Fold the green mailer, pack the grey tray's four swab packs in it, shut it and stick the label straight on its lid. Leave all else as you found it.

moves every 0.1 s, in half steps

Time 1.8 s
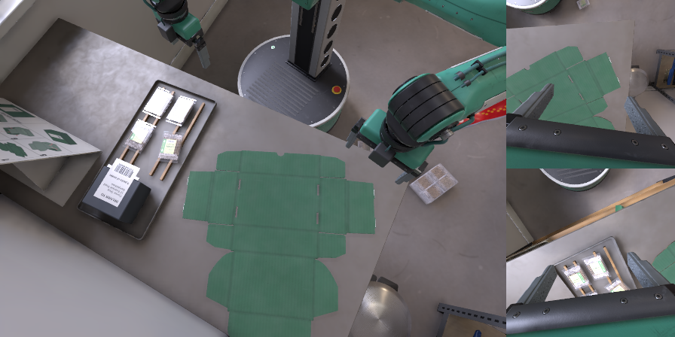C571 R453658388500600499574500432110e394615459 L556649304499600499574500433110e633619352

R501498503 L501498503
R499504502 L501504503
R499518502e501520498 L500516504e498516499
R498532504e501538498 L498532504e496532498
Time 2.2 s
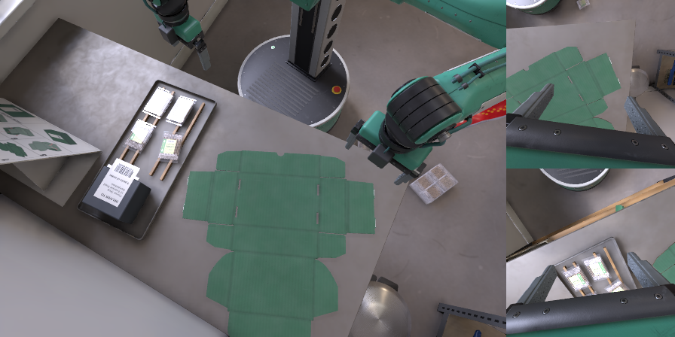C571 R453659388500600499574500432110e394616459 L556650305499600500574500433110e633621352

R500538504e501544498 L499538502e496540498
R499532502e501536498 L499530502e496532498
R501518503e501522498 L500516504e498518499
hold
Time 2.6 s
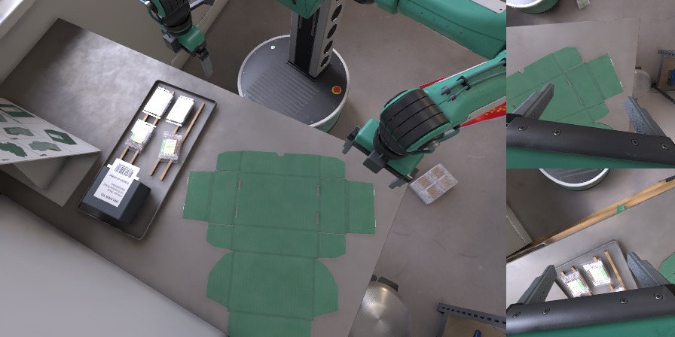C571 R453666388500600499574500432110e394623459 L556657304499600500574500433110e633628352

hold
hold
hold
B499501502
B493508512
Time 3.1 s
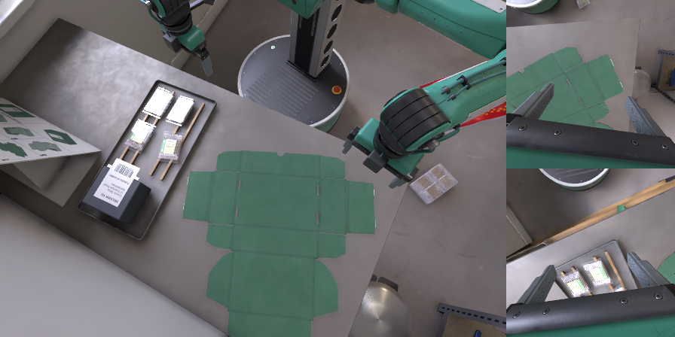C571 R453666388500600499574500432110e394623459 L556657305499600500574500433110e633628352

B482519529
B471530547
B463537559
B459541565
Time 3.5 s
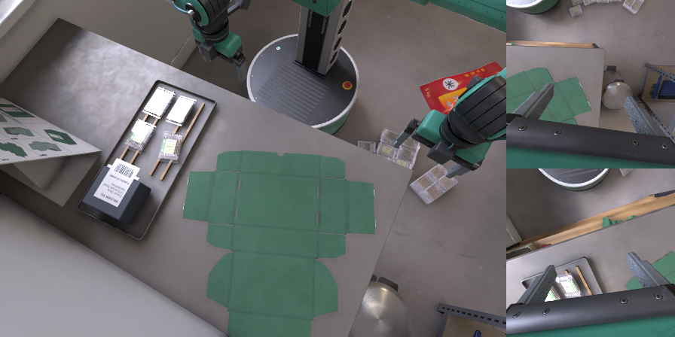C571 R474666381500600499580499440110e413623443 L585657308500600500580500440110e664628366

B460541565
B464537559
L495496502 B472529547
B482518530
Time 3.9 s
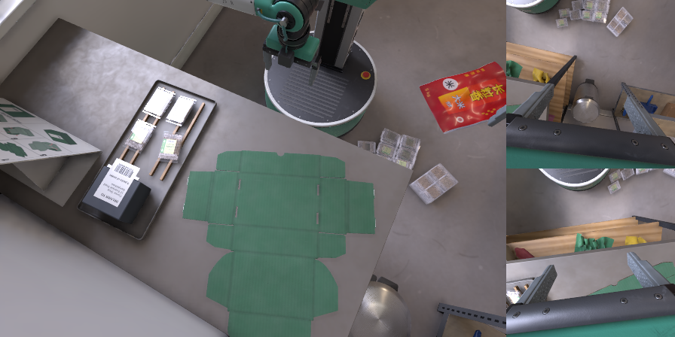C571 R521666373499600499590500456110e443623424 L643658323499600499590501456110e703628390

hold
hold
hold
hold
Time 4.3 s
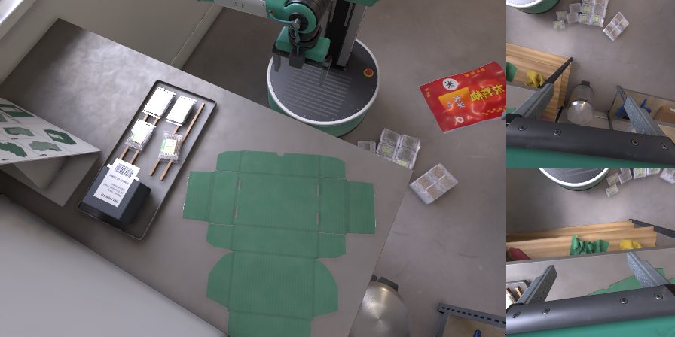C571 R523667372500600499591500458110e446624423 L647657325500600499591500458110e707627393

hold
hold
hold
hold
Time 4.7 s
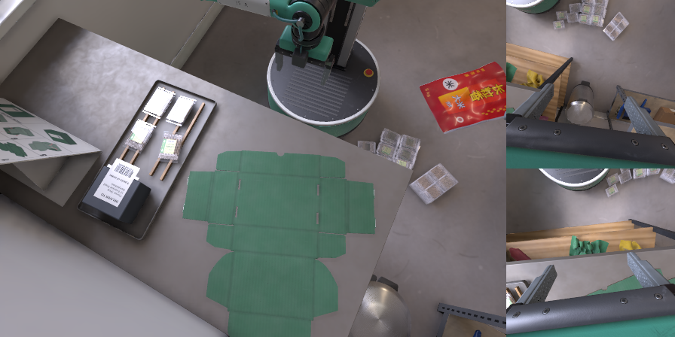C571 R525666373500600499591500458110e446623422 L649657325499600499591500458110e707628393

hold
hold
R492496494478476501500 L479498502468520507500
R482494485453454501500 L459496499439540514500
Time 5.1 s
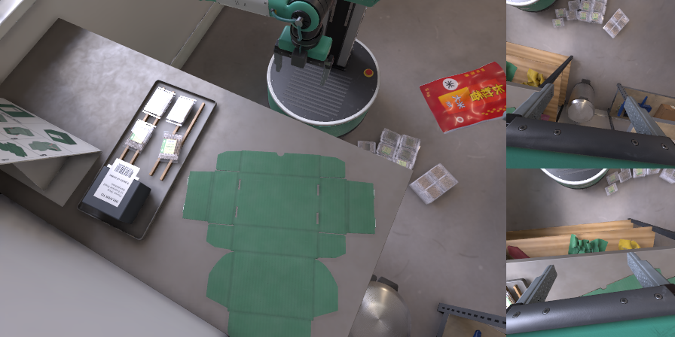C571 R524666372500600494593498464110e445623424 L647658324497600492589498454110e708631395

R479494484446444502500 L450494499427548511500
R479496479447442505500 L448496494429546505500
R479500473451444511500 L448502489435542499500e517562541
R479500473452446513500 L450502490437542493500e516550542
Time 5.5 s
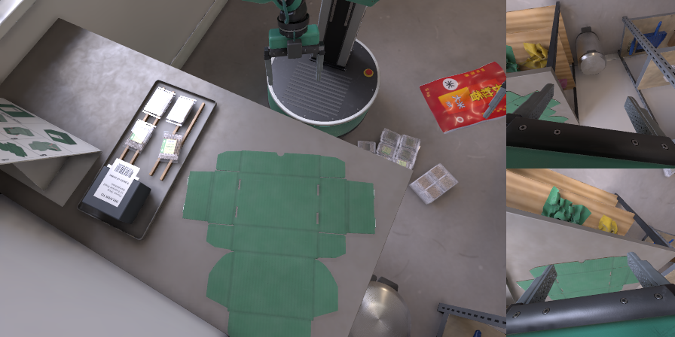C571 R520666368505592462600495501110e435627433 L638657323484586452572477435110e714647404

R480498476454446514500 L451500491442542487500e511538534
R479498475453448516500 L449500492445540481500
R479496475453452520500e463524547 L448500489446540478500
R479498475454454523500e468522547 L450502490448540474500e507504519
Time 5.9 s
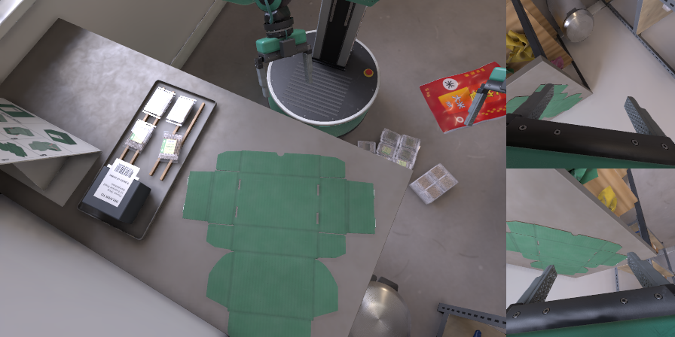C571 R516665362514576436592514537110e426633443 L627658321474562426547442434110e715654410

R481498474455454526500 L453500492450540470500
R480498476456456528500 L451500493451540467500
R479498475457458531500 L450500490453540463500
R479498475456460535500 L450502490452540461500e501474489
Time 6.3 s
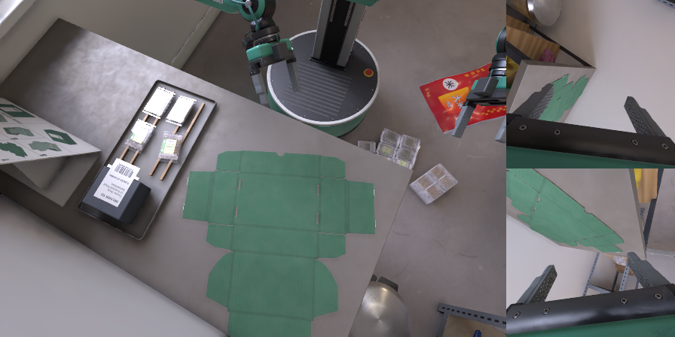C571 R511665355526554420566550555110e421638452 L615658318460538417508411455110e716652411

R479498475454462538500 L452500489450540460500e498472486
R480498476453464540500 L451502491450540460500e497478483
R479496475451464544500 L450500490448542459500
R480498476452466546500 L450500490447542456500
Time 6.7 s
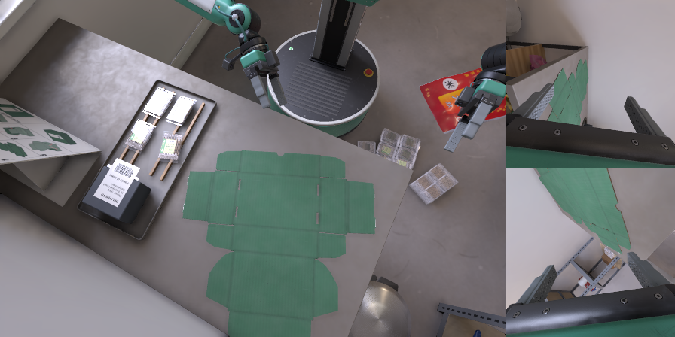C571 R507665350535535413531583546110e418641458 L605659316445522419472404493110e715647408

R479498475453468551500 L451500491446542454500
R479498473451468555500 L451500491445544453500
R479496473450468556500 L451500491443546452500
R479498475451470559500 L451500491440544453500
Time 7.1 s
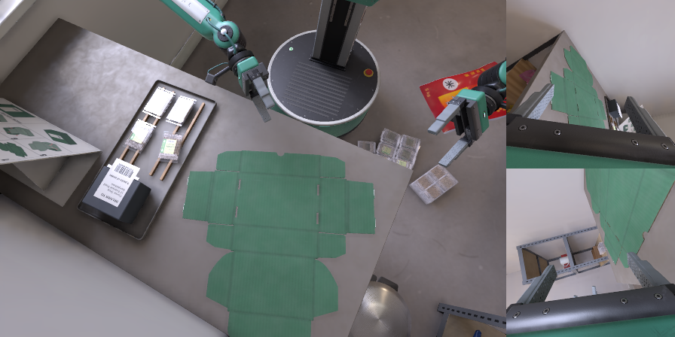C571 R503665344544520413487598516110e417643460 L594660313427514433447426542110e712643401

R479498475451470563500 L450498490438546452500
R479498475450470565500 L451500491439546450500
R480496476450470567500 L451500491438548448500e463462446
R480496476451470570500 L451500491438548448500e459456442
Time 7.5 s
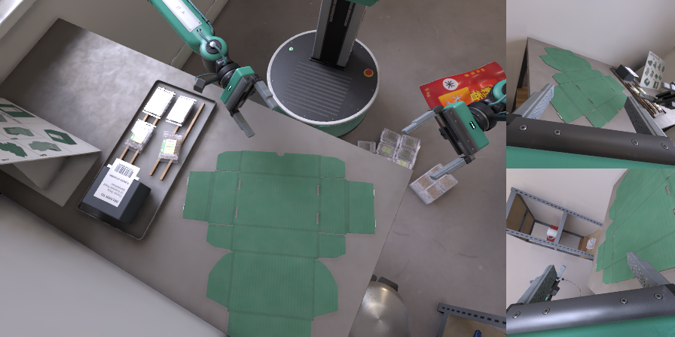C571 R498665338555514417443579476110e417644460 L584661311413517454451475583110e706637391

R480496476452470572500 L450496490436550449500
R480496476453470575500 L451500493438550448500
R480496476453468575500 L451502491438550448500
R479496475454466578500 L451500491439552446500
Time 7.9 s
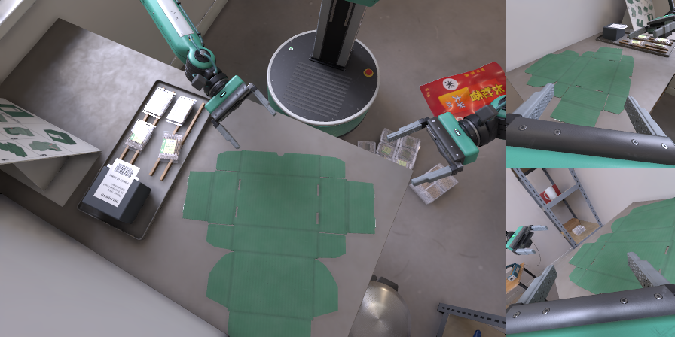C571 R494664332563519425423525441110e418642456 L574661309410535475486531594110e696627379

R479498475458464578500 L450500490440552444500
R481496474458464578500 L450500490442552445500e423452443
R480496476460464578500 L451502491443552446500e418450447
R479496475463462582500 L451502491444554444500e410440452
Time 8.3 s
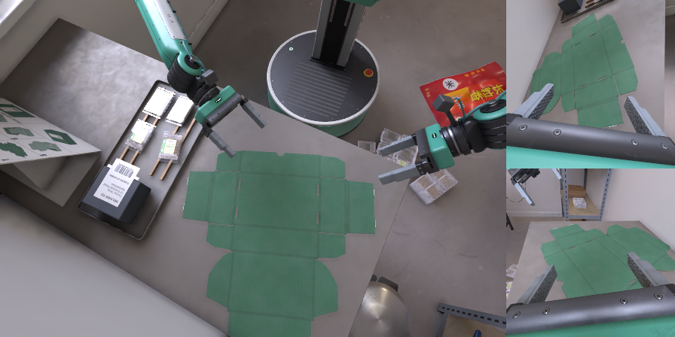C571 R490664326566536434444464425110e422638450 L563662306422562487538563568110e681617368

R480496476468460580500 L451498491447552443500
R480496476471458579500 L451500491450550442500
R480496476473458578500 L450502490453548443500
R480496476478458578500 L451500491456546443500e392458471
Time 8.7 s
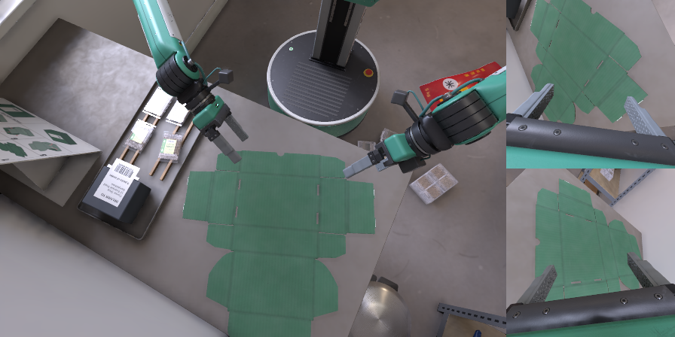C571 R486664321556559442500430429110e427630442 L553663304448584484581554522110e660603361

R481496474482456578500 L451500491458544443500e387460477
R481494474487456577500 L451500491460542442500
R480496476490456575500 L452502489465538442500
R479496475495456574500 L450506488468532446465e382486488
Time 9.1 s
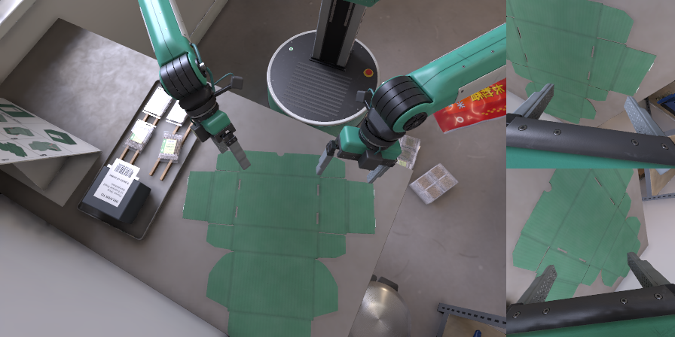C571 R482664315534579449558440445110e437621432 L542663301479593469597517483110e637594358

R479496475500458572500 L454536481480520467500e406522479
R481494474504460572500 L460572473492506488500
R484496473510464569500e584466446 L464592468
R488502473513470563465 L461592469
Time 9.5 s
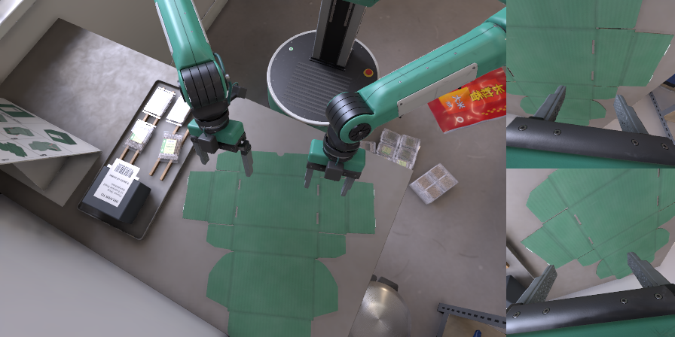C571 R478663310507590457590476465110e451612422 L534673297490592462597499474075e621601354

R503532470510482540500 L468576474
R522570466 L475556482
R532592464 L486528492
R534590463
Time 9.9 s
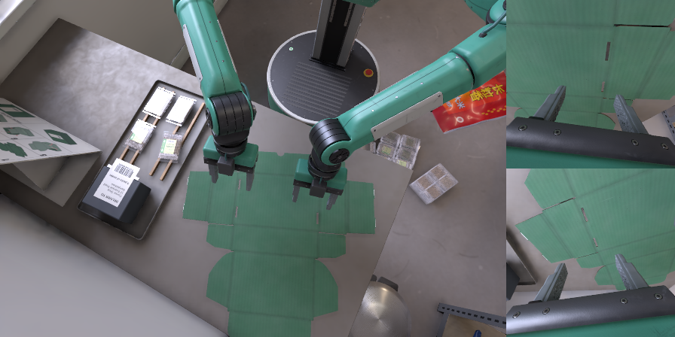C571 R480676301490592463597500474075e463618412 L527689291490592462597500474075e613609351

R530572472
R523554480
R511528490
R503510497
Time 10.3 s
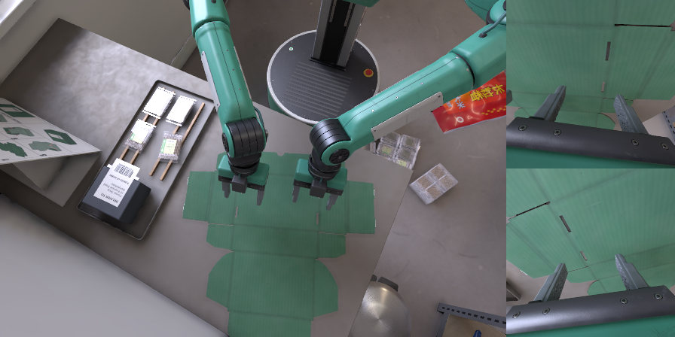C571 R485688296490592463597500474075e470627407 L527688291490592462597500474075e613609351

hold
hold
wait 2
R500496504 L501496503
R499496506
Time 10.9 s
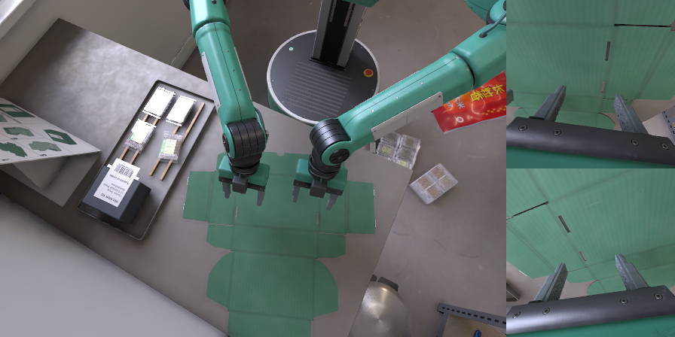C571 R485688296490592463597500474075e470627407 L528688291490592462597500474075e613609351

R499496506 L500496504
hold
hold
hold
R501518498 L500516496
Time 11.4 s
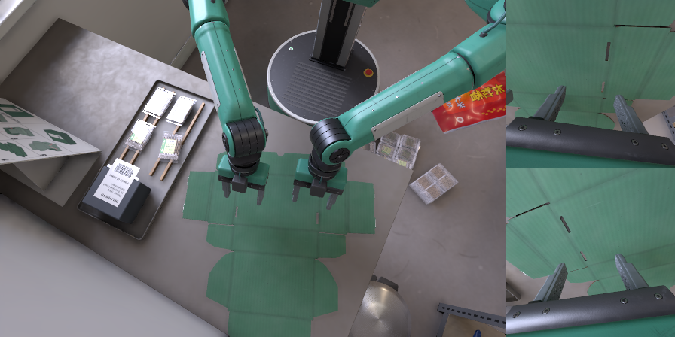C571 R485688296490592462597500474075e470626407 L527688292490592462597500474075e613609351

R501536494 L500536491500502500500
R501550489 L499548488
R501544489 L499546488
R502538495 L500536491e492542490
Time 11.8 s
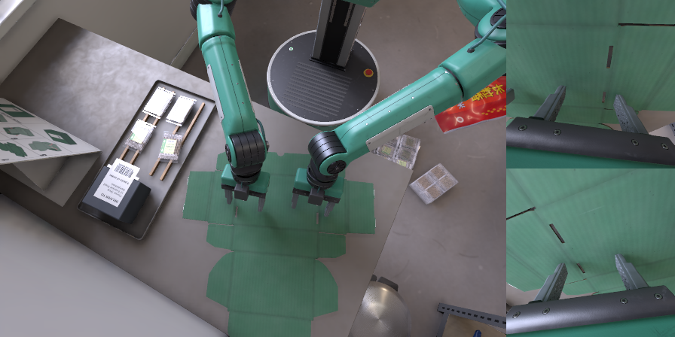C571 R485697294490592463597500474075e473633405 L527697289490592463596500474075e612614350

R499526497 L500526496e496542489
R498514499 L499512497
R497514501499500502500
hold
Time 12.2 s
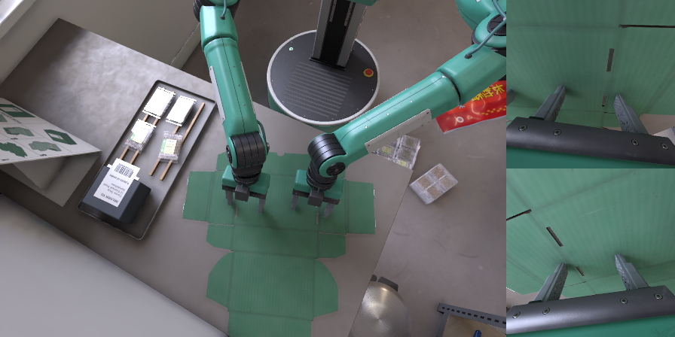C571 R485699293490592462597499474075e474635405 L527699288489592462596500474075e612619349

hold
R505510518502504501500 L506508511500504500500
R512508536502508501500 L512508523500508500500
R519508555502510501500 L518506537501510498500
